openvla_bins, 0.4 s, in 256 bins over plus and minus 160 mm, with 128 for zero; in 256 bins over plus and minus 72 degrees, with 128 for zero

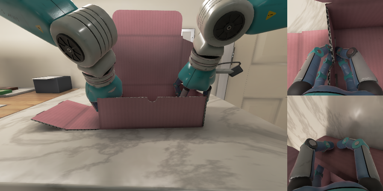R 130 12 366, -1 67 75, -70 53 -48, 16, tips 0 -13 119, 14 0 119, 0 17 121, -17 0 121. L -96 33 358, -6 57 82, 74 -52 42, 0, tips 0 6 123, 9 0 124, 0 -7 123, -8 0 123. Base. Head 6 15. Camera 145, 0 -97 -26

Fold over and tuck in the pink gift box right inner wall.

128 137 135 127 128 128 29 128 128 128 127 128 127 128 128 128 128 128 128 128 128 128 128 128 128 0 128 128 128 128 128 128 128 128 128 128 128 128 128 128 128 128 128
